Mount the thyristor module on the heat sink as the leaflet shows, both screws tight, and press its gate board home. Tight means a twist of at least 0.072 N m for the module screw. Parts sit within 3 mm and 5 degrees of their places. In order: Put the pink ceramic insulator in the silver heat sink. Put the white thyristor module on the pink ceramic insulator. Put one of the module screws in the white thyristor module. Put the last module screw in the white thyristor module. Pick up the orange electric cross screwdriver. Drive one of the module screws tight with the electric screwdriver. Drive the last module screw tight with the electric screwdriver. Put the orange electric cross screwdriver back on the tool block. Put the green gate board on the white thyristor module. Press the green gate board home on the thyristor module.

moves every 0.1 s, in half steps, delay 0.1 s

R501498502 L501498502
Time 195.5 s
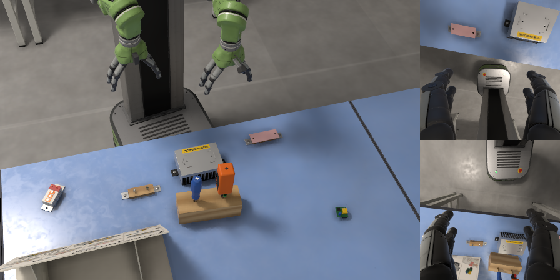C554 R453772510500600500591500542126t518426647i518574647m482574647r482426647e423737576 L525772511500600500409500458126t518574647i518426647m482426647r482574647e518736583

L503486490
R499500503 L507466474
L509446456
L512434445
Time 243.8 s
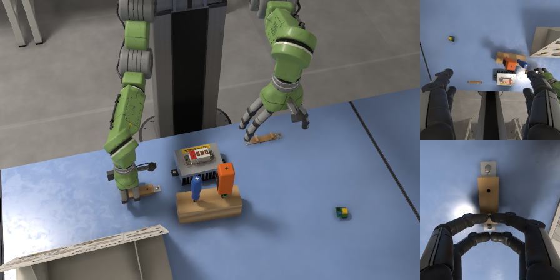C554 R452824437500600500529500404003t518490630i518509631m482507630r482493630e456759514 L550724430500600500404500471126t518574647i518426647m482426647r482574647e551687503

R501490502
R501486502
R501480504
R501474504
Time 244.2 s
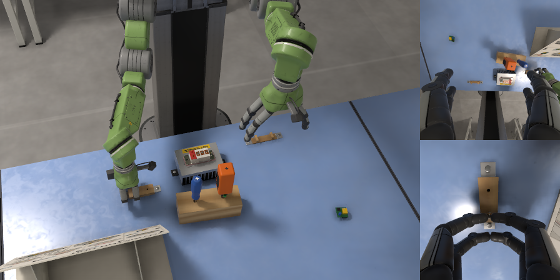C554 R452823437500600500529500404003t518490631i518509631m482507630r482493630e456759514 L550724430500600500404500471126t518574647i518426647m482426647r482574647e551687503

R501472502
R501472502
R501480502
R501490502
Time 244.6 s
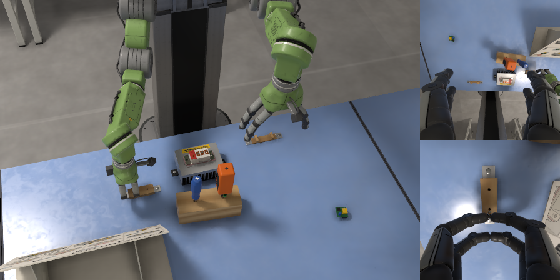C554 R452817437499600499529500404003t518490631i518509631m482507630r482493630e456758515 L550724430500600500404500471126t518574647i518426647m482426647r482574647e551687503

hold
hold
R523490515
R548478527
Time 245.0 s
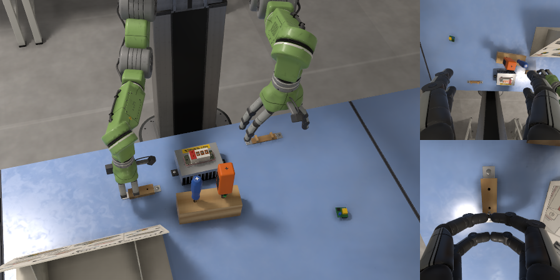C554 R454815438499600500529500404003t518490631i518509631m482507630r482493630e456758515 L550724430500600500404500471126t518574647i518426647m482426647r482574647e551687503

R569470538
R580468543
R585466546
R585466546501500497500
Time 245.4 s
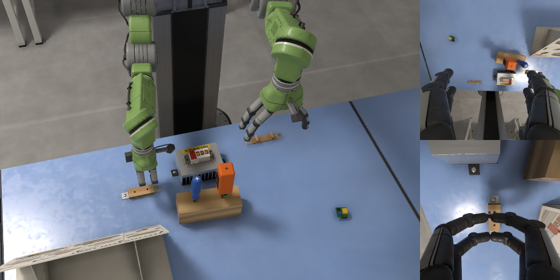C554 R470809446499600499529499404003t518490631i518509631m482507630r482493630e460759523 L550724430500600500404500471126t518574647i518426647m482426647r482574647e551687503

R582472543
R576476538
R567480533
R555488529
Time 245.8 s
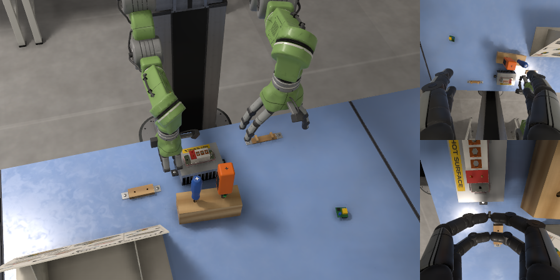C554 R487804455500600499529500404003t518490631i518509631m482507630r482493630e463759526 L550724430500600500404500471126t518574647i518426647m482426647r482574647e551687503

R540504522
R524516514
R512520509
R503516503
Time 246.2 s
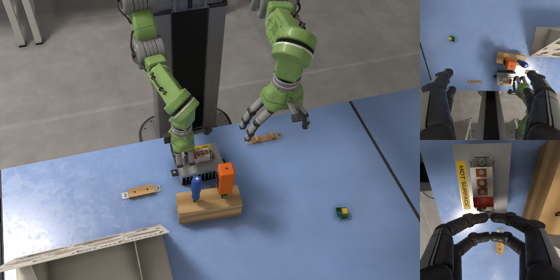C554 R493806458500600500529500404003t518490631i518509631m482507630r482493630e464760527 L550724430500600500404500471126t518574647i518426647m482426647r482574647e551687503

R498510501
hold
hold
hold
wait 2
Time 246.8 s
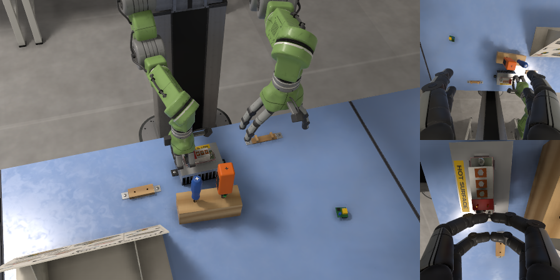C554 R493808458500600500529500404003t518490631i518509631m482507630r482493630e464760528 L550724430500600500404500471126t518574647i518426647m482426647r482574647e551687503

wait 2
R501498508
R500500513
R500500513
R500498511
R499500509
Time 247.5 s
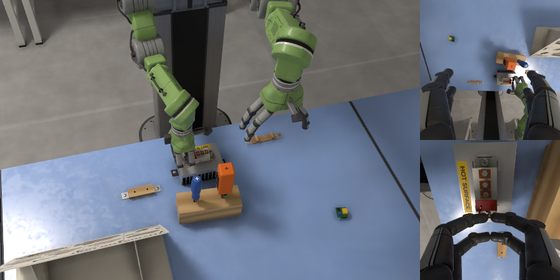C554 R493808459500600500529500404003t518490631i518509631m482507630r482493630e463761529 L550724430500600500404500471126t518574647i518426647m482426647r482574647e551687503

hold
R501502502
R501502502
R501502502
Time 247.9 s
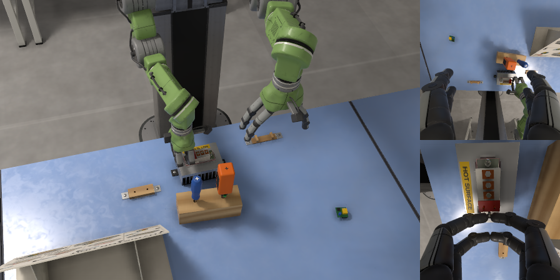C554 R492808460500600500529500404003t518490631i518509631m482507630r482493630e463761530 L550724430500600500404500471126t518574647i518426647m482426647r482574647e551687503

R501502502
R499502503
R499502503
R501502502
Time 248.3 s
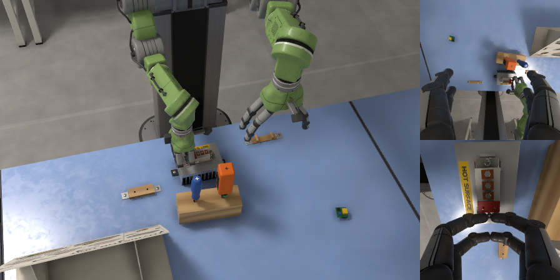C554 R492809460500600500529500404003t518490631i518509631m482507630r482493630e463761530 L550724430500600500404500471126t518574647i518426647m482426647r482574647e551687503

R501502502
hold
hold
hold
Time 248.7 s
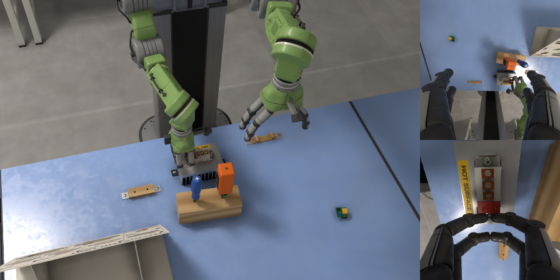C554 R492809460500600500529500404003t518490631i518509631m482507630r482493630e463761530 L550724430500600500404500471126t518574647i518426647m482426647r482574647e551687503

R501502502
R499504503
hold
R499500504
R499500504
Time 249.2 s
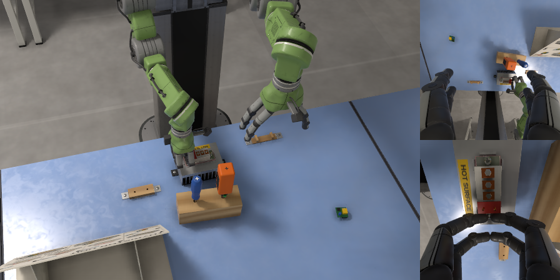C554 R492810460500600500529500404003t518490631i518509631m482507630r482493630e463762530 L550724430500600500404500471126t518574647i518426647m482426647r482574647e551687503

R499500504
hold
hold
hold
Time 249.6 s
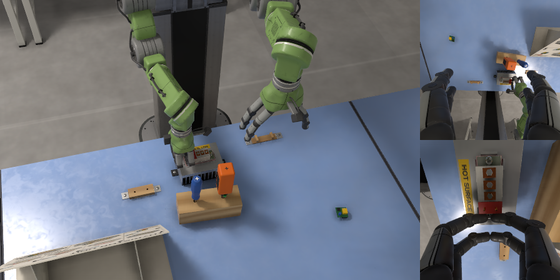C554 R492810461500600500529500404003t518490631i518509631m482507630r482493630e462762531 L550724430500600500404500471126t518574647i518426647m482426647r482574647e551687503

hold
R502498499
hold
R501500502
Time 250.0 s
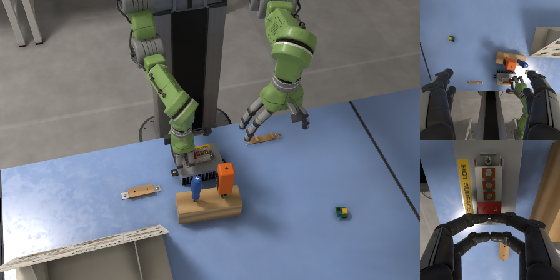C554 R492810460500600500529500404003t518490631i518509631m482507630r482493630e462762531 L550724430500600500404500471126t518574647i518426647m482426647r482574647e551687503

R499502503
R501502502
R501502502
R501502502
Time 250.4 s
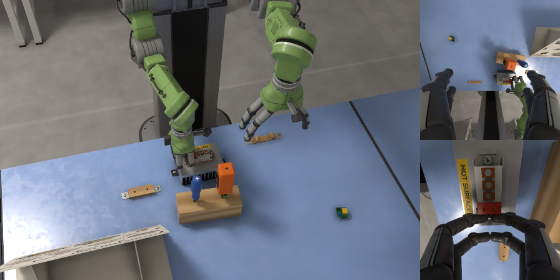C554 R492811460500600500529500404003t518490631i518509630m482507630r482493630e463762531 L550724430500600500404500471126t518574647i518426647m482426647r482574647e551687503

R499504503
hold
hold
hold
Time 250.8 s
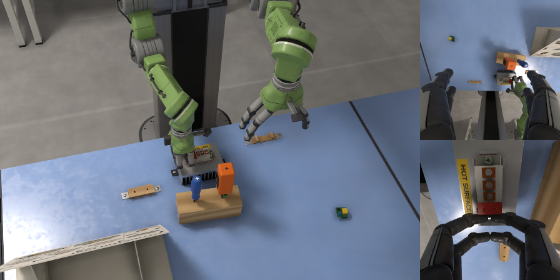C554 R492811461500600500529500404003t518490630i518509630m482507630r482493630e462762531 L550724430500600500404500471126t518574647i518426647m482426647r482574647e551687503

R501500502
R501496502
R501494502
hold
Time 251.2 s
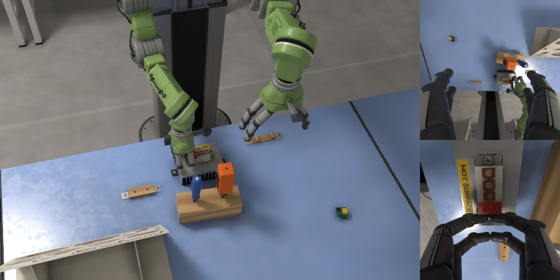C554 R492811460500600500529500404003t518490631i518509630m482507630r482493630e463762531 L550724430500600500404500471126t518574647i518426647m482426647r482574647e551687503

R499496503
R499498504
R499498504
R499498504
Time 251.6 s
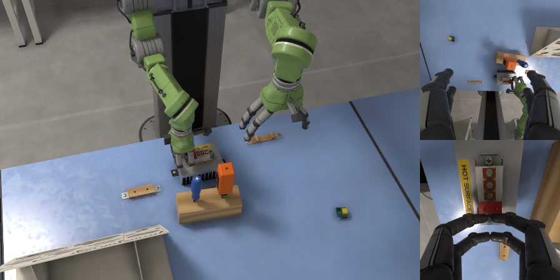C554 R492810461500600500529500404003t518490631i518509630m482507630r482493630e462762531 L550724430500600500404500471126t518574647i518426647m482426647r482574647e551687503

hold
hold
hold
R500498500
